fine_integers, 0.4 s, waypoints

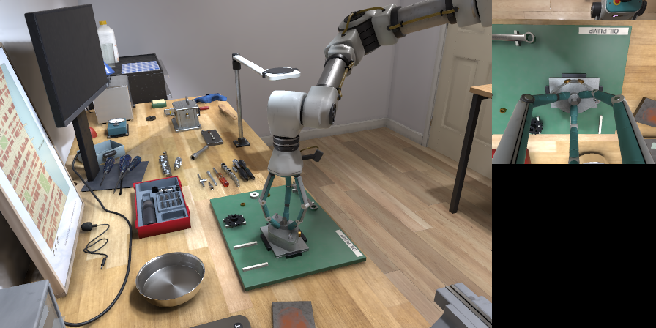R 522 -340 66, 3 1 -100, 53 85 2, 20, tips 0 -15 199, 14 9 199, -15 9 199. Base. Camera 834 381 605, -26 -86 -43, -95 32 -5
52185,-33980,6633,8602,29960,214,2028,0,-1509,19866,1420,867,19881,-1550,893,19931,0,0,0

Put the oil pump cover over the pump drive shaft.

52159,-34066,6915,8607,29960,207,2331,0,-1607,19865,1570,993,19913,-1718,1054,19949,-1,0,0
